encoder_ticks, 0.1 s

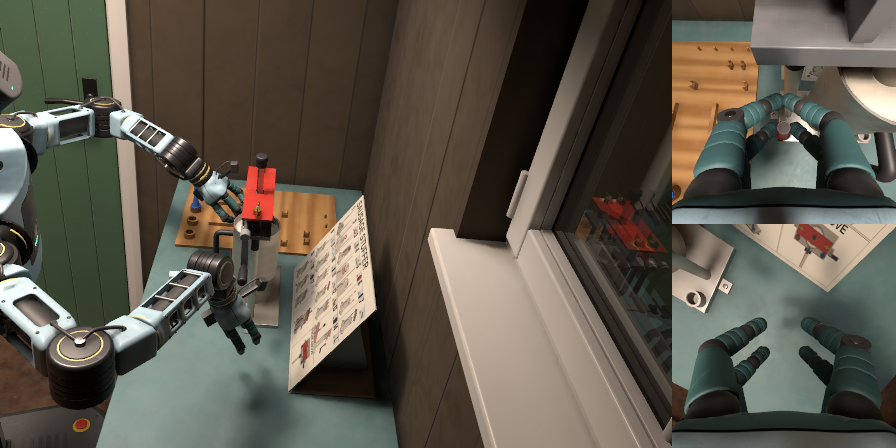R joints 92 66 -95 114 -102 70 -55, 506 -251 909, 33 9 -94, 26 -97 0, 34, tips 19 -25 131, 19 25 131, -19 25 131, -19 -25 131. L joints 78 47 -78 112 -132 67 -36, 583 113 965, 68 -18 -71, -27 -96 -1, 0, tips 19 5 131, 19 -8 131, -19 -14 131, -19 13 131. Torso joints 645. Base. Camera 263 -1161 1870, 34 75 -57, 94 -33 13
3095,2804,966,3349,887,2845,1427,34,19,-25,131,19,25,131,-19,25,131,-19,-25,131,2936,2578,1157,3326,548,2815,1639,0,19,5,131,19,-8,131,-19,-14,131,-19,13,131,645,0,0,2048

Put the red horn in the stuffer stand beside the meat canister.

3095,2804,967,3349,888,2845,1427,34,19,-25,131,19,25,131,-19,25,131,-19,-26,131,2921,2577,1152,3322,533,2790,1638,0,19,3,130,19,-3,129,-19,-7,129,-19,7,129,645,0,0,2048
